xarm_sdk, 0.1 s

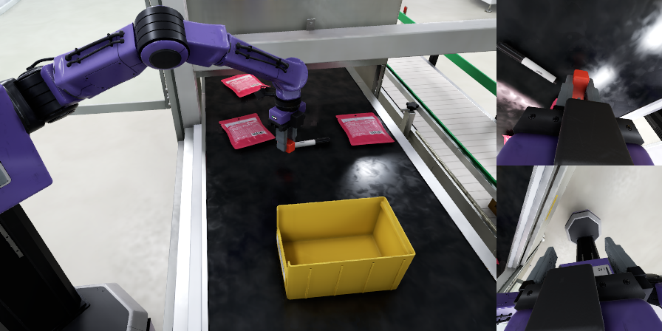R 358 6 384, 0 0 -100, 0 -100 0, 94. L 387 687 67, 1 0 -100, -15 -99 0, 25. Camera 824 8 675, -49 58 -65, 77 63 -3
right.set_servo_cartesian([358.5, 6.1, 384.4, 180.0, 0.1, 0.0])
right.set_gripper_position(850)
left.set_servo_cartesian([387.1, 686.9, 67.1, -179.8, -0.5, -8.8])
left.set_gripper_position(226)

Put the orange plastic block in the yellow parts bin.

right.set_servo_cartesian([358.7, 5.7, 384.4, 180.0, 0.0, 0.0])
left.set_servo_cartesian([432.2, 635.9, 116.8, -179.9, 0.2, -15.3])
left.set_gripper_position(2)
